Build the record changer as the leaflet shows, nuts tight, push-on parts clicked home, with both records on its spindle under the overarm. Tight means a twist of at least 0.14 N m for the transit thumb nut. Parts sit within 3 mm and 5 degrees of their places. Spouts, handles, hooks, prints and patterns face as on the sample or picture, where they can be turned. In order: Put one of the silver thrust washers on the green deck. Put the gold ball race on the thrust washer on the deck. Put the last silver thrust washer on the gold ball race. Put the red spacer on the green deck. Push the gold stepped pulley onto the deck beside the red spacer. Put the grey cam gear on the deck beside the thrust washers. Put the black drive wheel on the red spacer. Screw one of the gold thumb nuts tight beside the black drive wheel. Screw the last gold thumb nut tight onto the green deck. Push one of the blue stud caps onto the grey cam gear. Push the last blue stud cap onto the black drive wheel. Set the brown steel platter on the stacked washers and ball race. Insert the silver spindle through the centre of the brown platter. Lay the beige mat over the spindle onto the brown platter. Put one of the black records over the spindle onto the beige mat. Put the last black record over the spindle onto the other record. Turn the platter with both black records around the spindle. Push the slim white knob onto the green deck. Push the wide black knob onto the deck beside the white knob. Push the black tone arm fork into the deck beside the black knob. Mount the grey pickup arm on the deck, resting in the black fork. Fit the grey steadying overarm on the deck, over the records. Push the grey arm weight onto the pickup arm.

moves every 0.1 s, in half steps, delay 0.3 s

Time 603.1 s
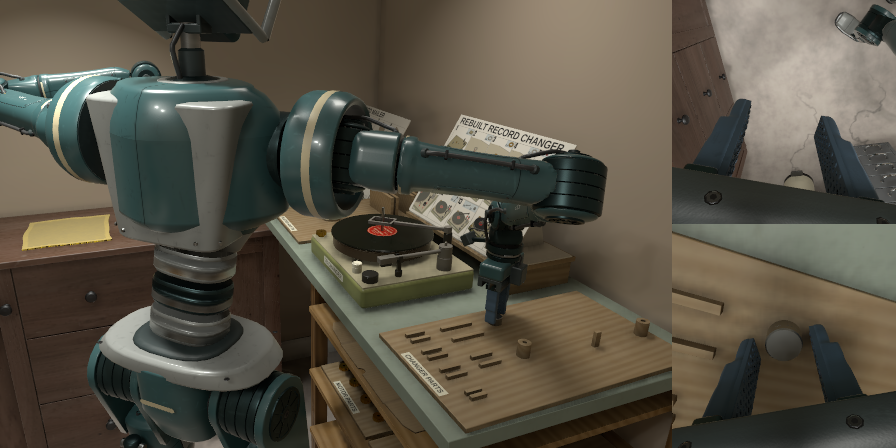C520 R582638497500600501561500579039e579550429 L397584555500600499502499400050e330538524

hold
R500500500500500500461
hold
hold
hold
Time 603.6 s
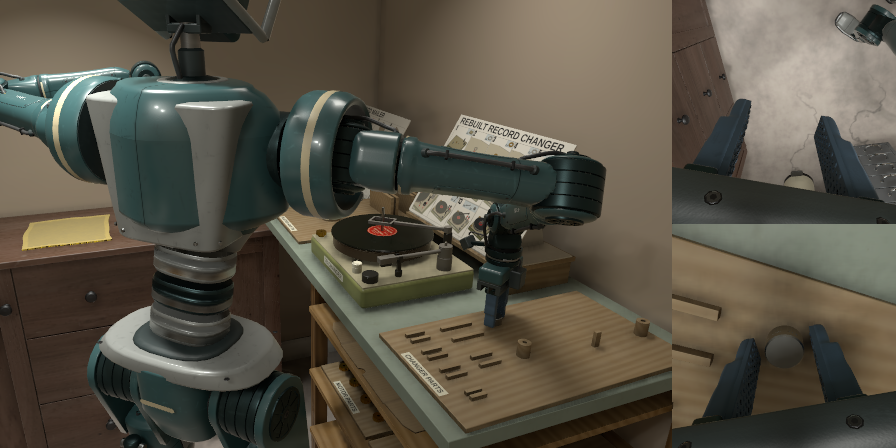C520 R582639497500600501561499580039e579551430 L397584555500600499502499400050e330538524

hold
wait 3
R498480505
R495458513
R488430527
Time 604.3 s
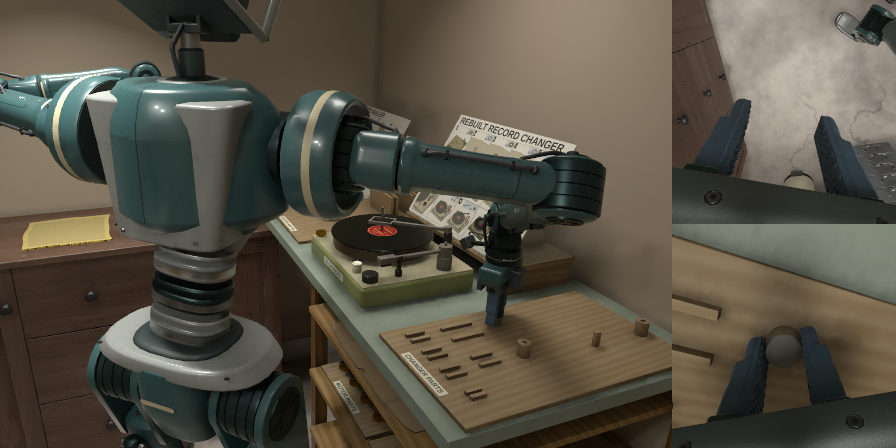C520 R582639497500600501561499580026e579551430 L397584555500600499502499400050e330538524

R481412536e505480511
R478402544
R475404550
R469428561
